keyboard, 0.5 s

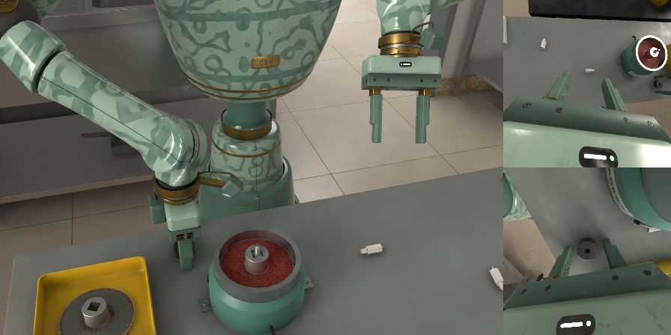R -110 607 574, -1 100 0, 27 0 -96, 56. L 232 426 643, -2 81 -59, -100 -2 0, 58. Camera 620, 0 61 80, 100 -1 0

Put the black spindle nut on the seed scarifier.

R> r12 x56
